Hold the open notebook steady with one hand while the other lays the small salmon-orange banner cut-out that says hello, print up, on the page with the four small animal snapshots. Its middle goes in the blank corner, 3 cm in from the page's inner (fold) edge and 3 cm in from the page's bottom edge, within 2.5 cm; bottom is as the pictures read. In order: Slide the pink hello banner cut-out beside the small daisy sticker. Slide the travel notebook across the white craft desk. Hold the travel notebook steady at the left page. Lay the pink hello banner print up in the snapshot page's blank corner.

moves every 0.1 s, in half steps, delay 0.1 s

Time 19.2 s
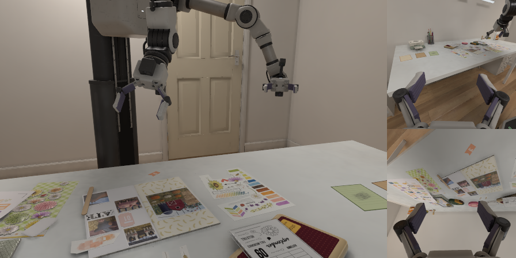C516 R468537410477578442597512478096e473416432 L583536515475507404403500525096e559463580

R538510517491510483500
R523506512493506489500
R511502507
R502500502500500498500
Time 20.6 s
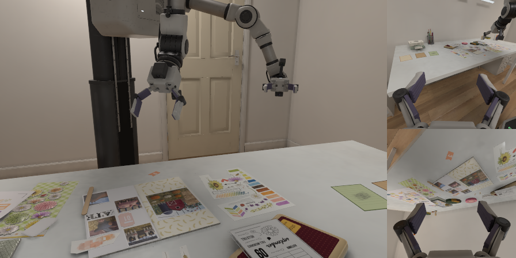C516 R476539413481577439596500471096e483419441 L582536515475507404403500525096e559463580

R498500502
R498508502e502512502 L498506502e498516500
R498522502e502526500 L498520502e498532500
R498536500e502540500 L498538502e496548500
R498548500e504552502 L498548500e494560500
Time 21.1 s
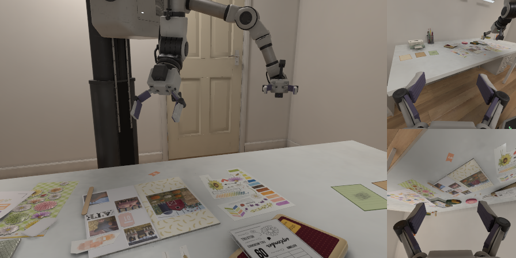C516 R476541413481577439596500471096e483421441 L582538515475507404403500526096e559466580

R498550502e504554502 L498550500e494562500
R498546502e502550502 L498544502e496554500
R498540502e502544500 L498538502e498548500
R498538502e500542500 L498536502e498548500
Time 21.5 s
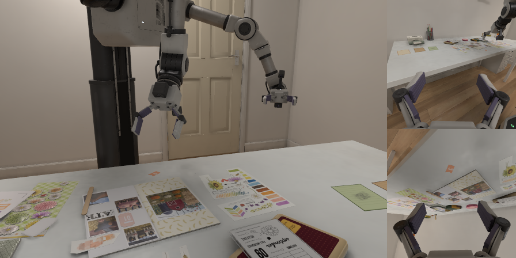C516 R476552413481577439596500471096e484432441 L583549515474507404403500526096e558477580

R498534502e500538500 L498534502e500542500
R498522502e498526500 L498522502e502528500
hold
R498498500
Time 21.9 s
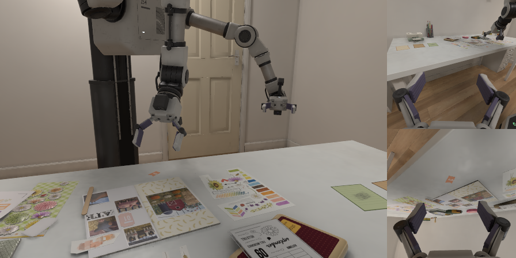C516 R476559413481577439596500471096e483439441 L583556515475507404403500525096e559484580

hold
hold
hold
R498516502500500498460
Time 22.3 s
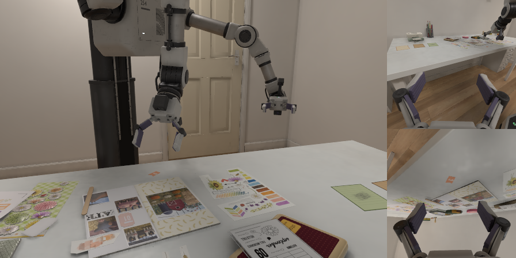C516 R476559413481577439596500471096e483439441 L583556515475507404403500525096e559483580

R498532502500500498460
R498536502500498500460
R500528502500498500460
R498516502500500500460
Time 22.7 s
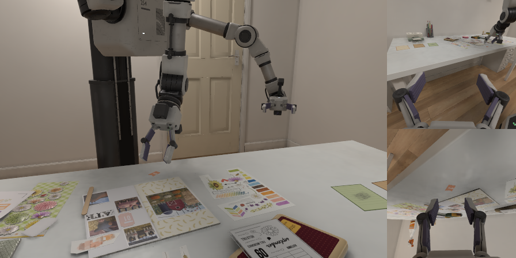C516 R476565413481577439596500471049e485444441 L583556515475507404403500525096e559483580

R498504502500500498460
hold
R498498502500500500500
hold
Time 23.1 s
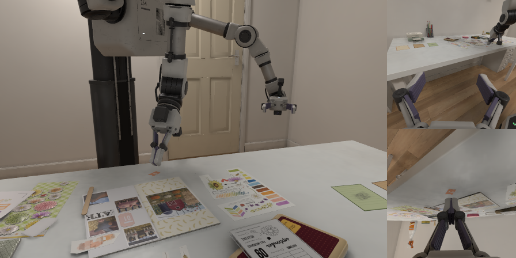C516 R476567413482577439596499471000e485446442 L583556515475507404403500525096e559483580

hold
R496508494
R493516489
R493520489
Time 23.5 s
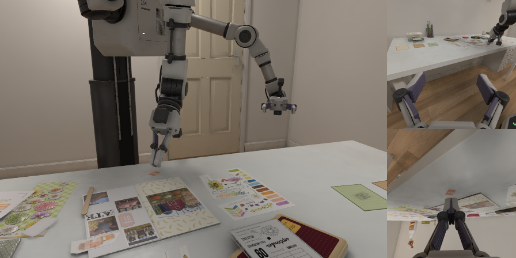C516 R475568412482577439596500471000e485447441 L583556515475507404403500525096e559484580

R495520492
R496516498
R498510500
R498512500
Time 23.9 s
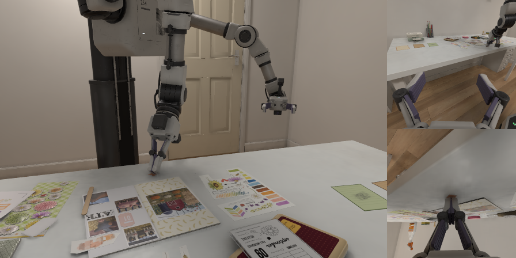C516 R475571411482576438596500471000e484451440 L583556515475507404403500525096e559483580

hold
hold
R498510500
R496510500 L498498498
R492510501502498500500
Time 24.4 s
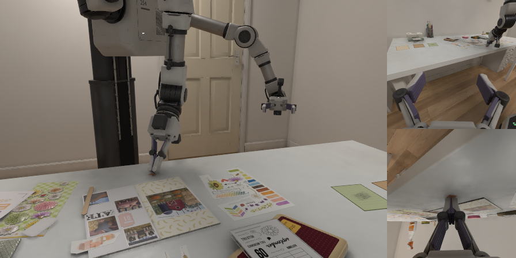C516 R475571411481576438596500471000e485451440 L582556515475507404403500526096e559484580

R486510501502496500500
R478510502502496500500
R472510502502496500500
R470510500502496502500 L496496500
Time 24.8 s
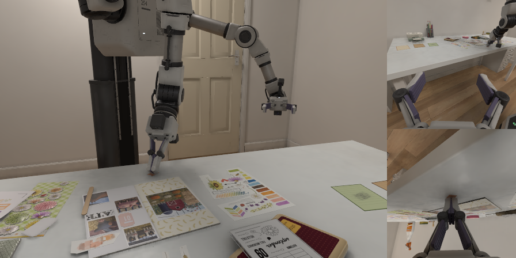C516 R474571411484576437597499474000e484451439 L583556515475507404403500525096e559484580

R470510498502496502500
R470510498502496502500
R470510500502494502500
R470510500502494502500 L498498498
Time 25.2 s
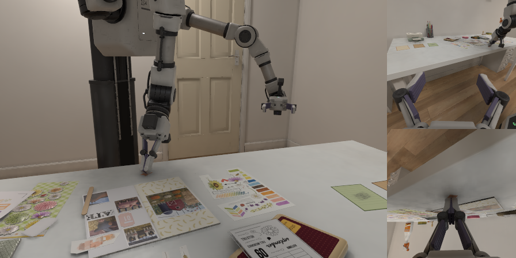C516 R469571411486576437597499478000e481452436 L583556515475507404403500526096e559484580

R470510500
R468510499502496502500
R468510501502494502500
R472510500
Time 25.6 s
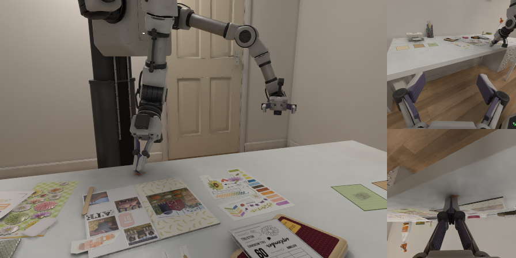C516 R464571411489576436598499482000e477453432 L583556515475507404403500526096e559484580

R478508500502498502500
R484502499
R488494501
R497478508
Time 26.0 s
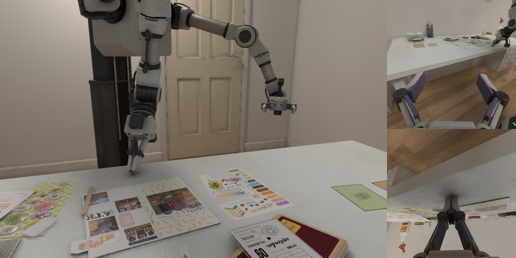C516 R461571411490577437599500483000e473453430 L583556515475507404403500526096e559484580

R503466516
R505472514
hold
L498500500
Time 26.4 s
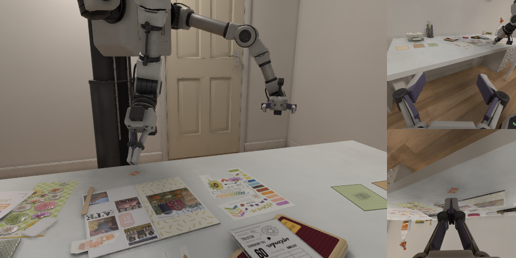C516 R462566413489577437599500483000e473448430 L583556515475507404403500525096e559483580

hold
hold
hold
R500508496
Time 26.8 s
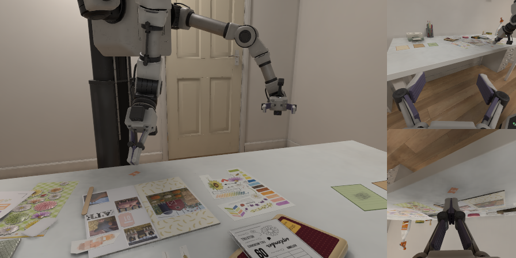C516 R462566413489577437599500483000e473448430 L583556515475507404403500525096e559484580

R503516490 L498498502
R503522490
R502522494
R500518496
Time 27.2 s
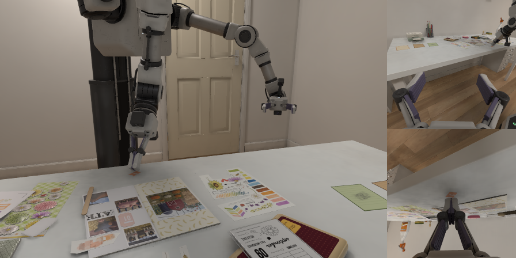C516 R462570411489577437599500483000e474451430 L583556515475507404403500525096e559484580

R498512500
R492510501500498498500
R486510501502496500500
R476510502502494502500
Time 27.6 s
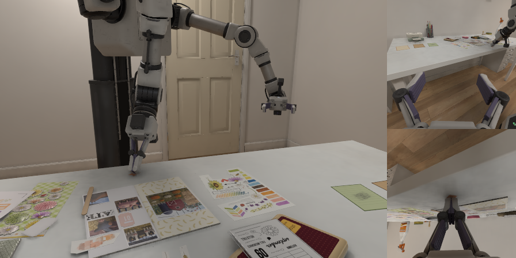C516 R462571411491576436599499484000e474453430 L583556515475507404403500525096e559484580

R466510501502494502500
R462510501502494502500
R464510499502494502500 L496496500
R466510499502494502500
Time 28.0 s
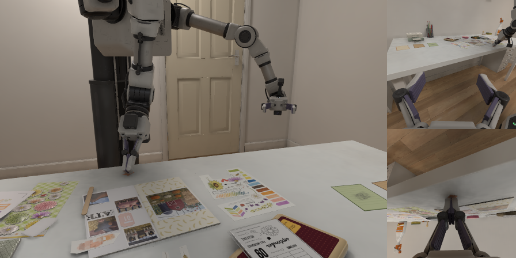C516 R457571411494576435599499489000e470454427 L583556515475507404403500526096e559484580

R466510501502494500500
R464510501502494502500 L498498498
R464510501502494502500
R470510498502496502500
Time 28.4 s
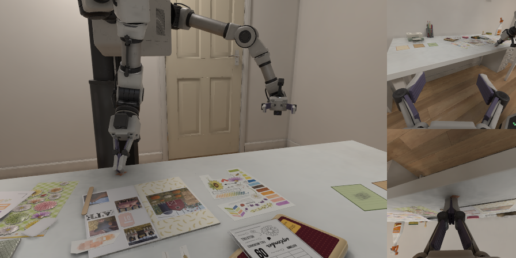C516 R452571412497576435600499494000e463456422 L583556515475507404403500526096e559484580

R474508500502498502500
R480502500
R488494501
R497478506
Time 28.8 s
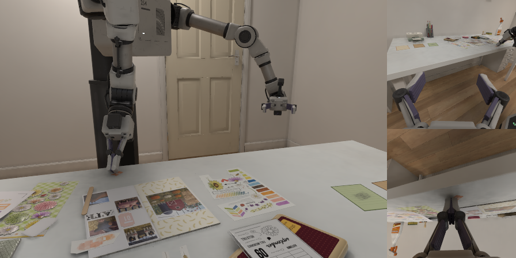C516 R448571412498577436600499496000e457457419 L583556515475507404403500526096e559484580

R501466514
R503472514
L498498504
hold
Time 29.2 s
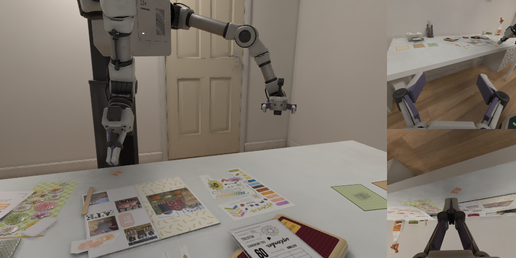C516 R448566414498577436600499496000e455453418 L582556515475507404403500525096e559484580

hold
hold
hold
R504506496
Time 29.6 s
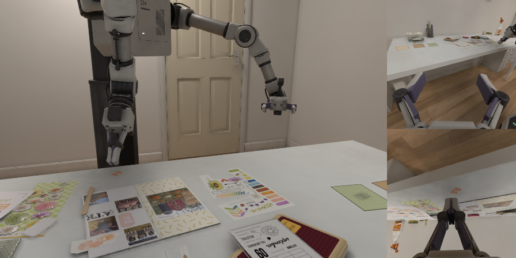C516 R449566414498577436600500496000e455452418 L582556515475507404403500525096e559483580

R509514491
R511520489
R509520491
R506518496
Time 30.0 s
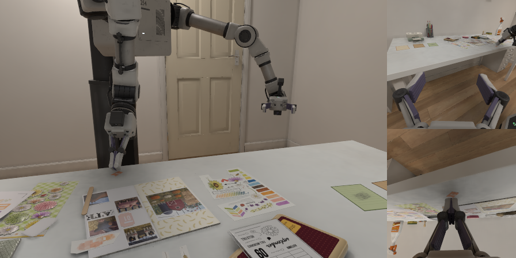C516 R451570411498577436600500496000e458454419 L582556515475507404403500525096e559483580

R502514500500498500500
R494510502500496500500
R488510501502494500500
R480510502502492500500
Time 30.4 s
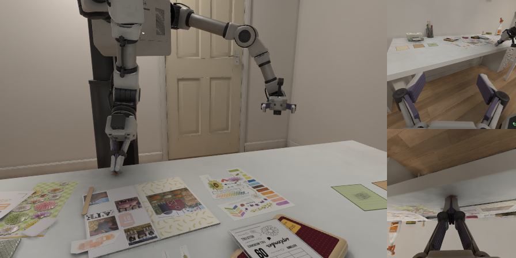C516 R451571411499576435600499498000e460457420 L582556515475507404403500525096e559484580

R472510502502492500500
R468510503502492502500
R470510500502492502500 L496496500
R472510500504492504500
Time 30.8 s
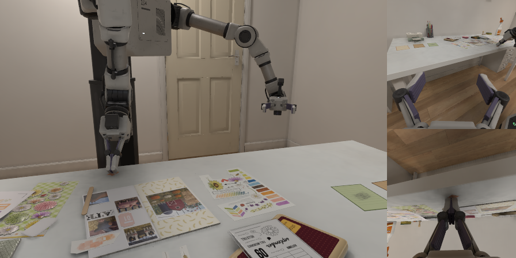C516 R447571412504576435600499505000e453458417 L582556515475507404403500526096e559484580

R472510500502492504500
R472510500502492502500
R472510500502492502500 L498498498
R474510500502494502500
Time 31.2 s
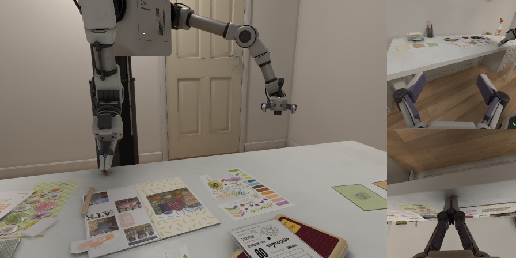C516 R443571412508576435599499511000e445459414 L583556515475507404403500526096e559484580

R478508500502494502500
R484502499
R488494501
R495478508
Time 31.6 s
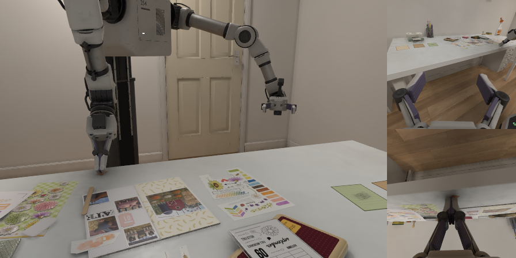C516 R440571412510576436599499515000e437460412 L583556515475507404403500526096e559484580

R499466514
R501472514
L498498504
hold
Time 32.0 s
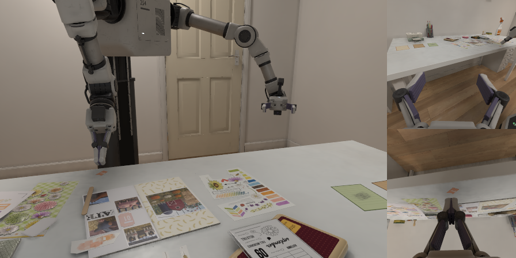C516 R440566414509577436599500514000e432456410 L582556515475507404403500525096e559484580

hold
hold
hold
R500506498
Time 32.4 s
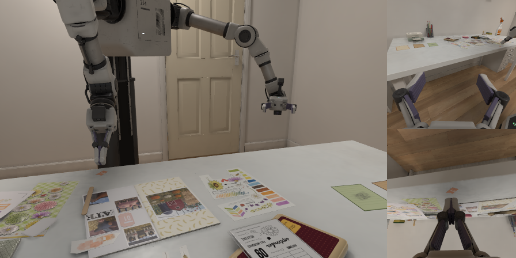C516 R440566414510577436599500514000e432456411 L582556515475507404403500525096e559484580

R503516494
R505522492
R504522496
R502516498
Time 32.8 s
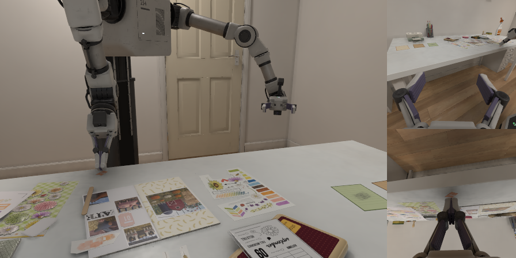C516 R441570412510576436599500514000e436458411 L582556515475507404403500525096e559484580

R500512500
R494510500502498500500
R488510501502494500500 L500500500
R480510502502492500500
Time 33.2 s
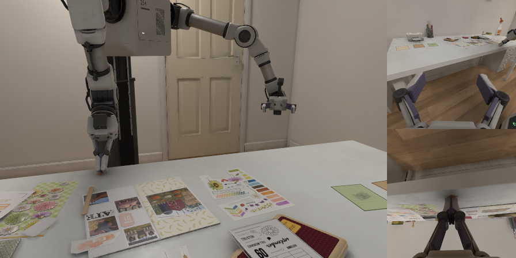C516 R441571412511576436599499516000e439460412 L582556515475507404403500525096e559484580

R472510502502490502500
R468510503502490504500 L496496500
R470510500502490502500
R474510498502490502500
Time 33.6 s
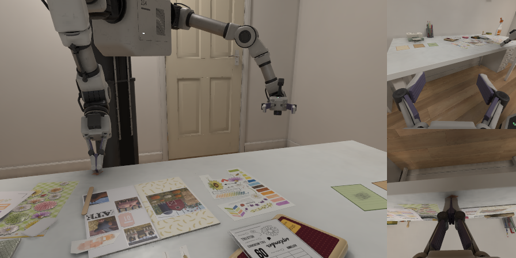C516 R438571413516576436597499523000e429461410 L583556515475507404403500526096e559484580

R474510500502490502500
R472510500502492502500
R472510500502492502500
R474510500502492502500
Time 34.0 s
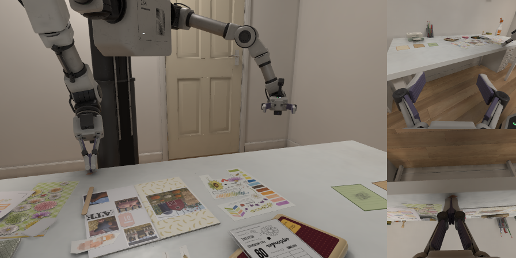C516 R434571413520576438595499530000e417462409 L583556515475507404403500526096e559484580

R476508498502492502500
R482502497
R488494499
R492478505
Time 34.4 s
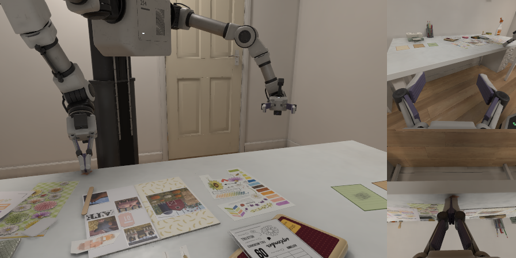C516 R430571413522576439594500534000e404462410 L582556515474507404403500526096e559484580

R495466514 L498498502
R497472514
R499486508
L500500502
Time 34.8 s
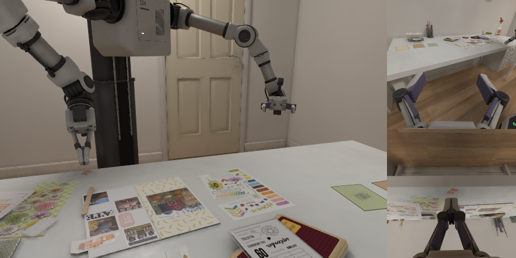C516 R430566415522577440594500534000e386462413 L582556515475507404403500525096e559484580

hold
R500498502
L498498502
hold
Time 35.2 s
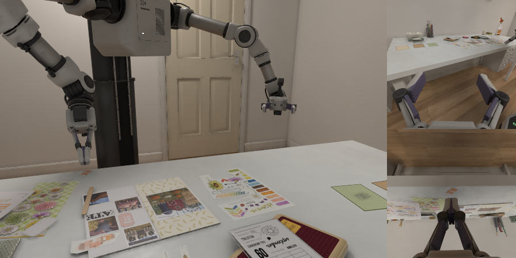C516 R430566415522577440594500534000e386462414 L582556515475507404403500525096e559484580

R498498500
R502504494
R505514490
R507520489
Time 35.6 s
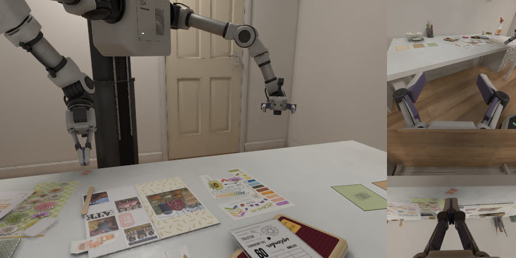C516 R430567414522576440594499534000e389461413 L582556515475507404403500525096e559484580

R505520492
R502516496
R500512500
R494510502502498500500
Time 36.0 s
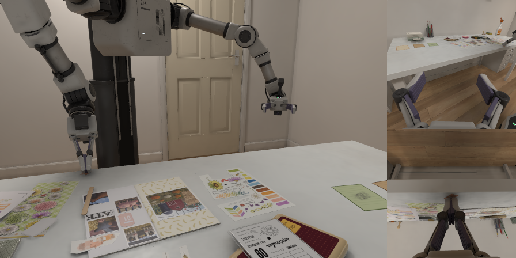C516 R432571412523576439594500534000e404461409 L583556515475507404403500525096e559484580

R488510503502494502500
R482510501502490502500
R474510502504490502500
R470510502504490502500
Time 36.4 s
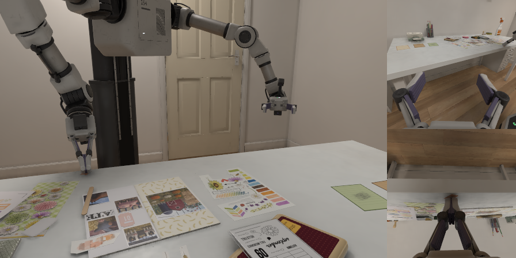C516 R431571412526575440592499539000e401462410 L583556515475507404403500525096e559484580

R470510500502490502500
R474510500502492504500
Re422518530
R486510499504498502500
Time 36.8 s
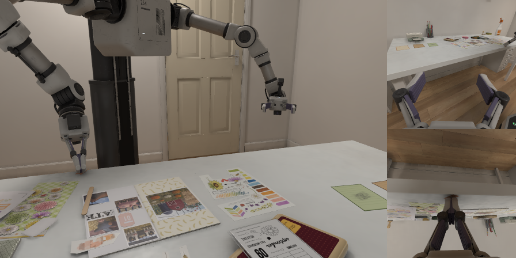C516 R428571413530576442589500545000e380464416 L583556515474507404403500526096e559484580

Re487504507
hold
hold
R486506497504512504500e558484475
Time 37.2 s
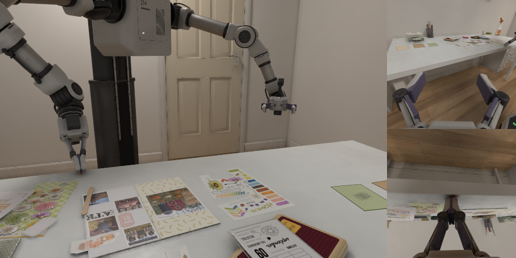C516 R427571413531575442589499546000e374466419 L583556515475507404403500526096e559484580

R486500497504524504500e597476460
R492492497504532506500
R496486498504534506500
R498482506502530504500
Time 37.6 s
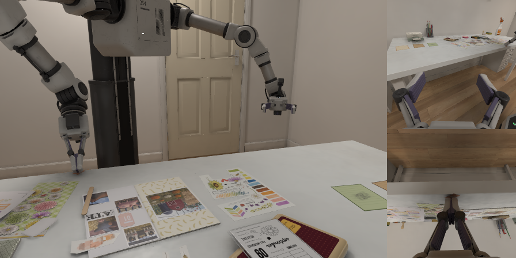C516 R426571412520577440595499531000e386463413 L582556514475507404403500526096e559484580

R497480512500526502500 L498498504
R497482512500524502500
R499486510500522502500
R498492506 L498498502
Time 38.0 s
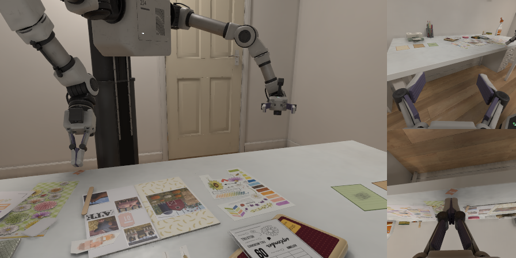C516 R426567414508578438599500513000e399460410 L582556515475507404403500525096e559484580

hold
hold
R498496502
hold
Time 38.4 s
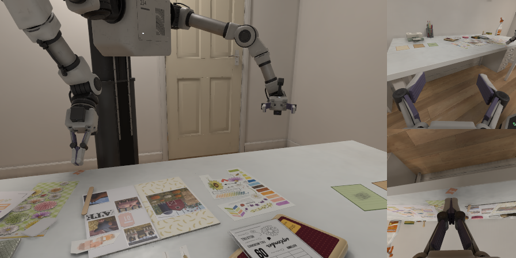C516 R426567414505578438600501509000e404459409 L582556515475507404403500525096e559484580

hold
hold
hold
R500506498500512500500
R500512494498522498500
